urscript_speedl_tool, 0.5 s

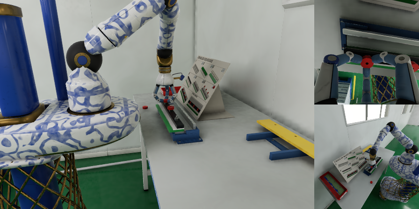R 31 331 1072, 0 100 1, -20 1 -98, 24, tips 0 -20 132, 18 11 132, -16 9 132. Base. Camera 406, -1 30 95, 100 4 0

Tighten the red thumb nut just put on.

speedl(in_tool([0.001, -0.002, -0.001, 0.00, 0.00, 1.13]), a=5)
rq_move(239)
set_thumb([0.000, -0.003, 0.002])
set_index([0.003, 0.002, 0.002])
set_middle([-0.002, 0.002, 0.002])
set_base([0.000, 0.000, 0.000])
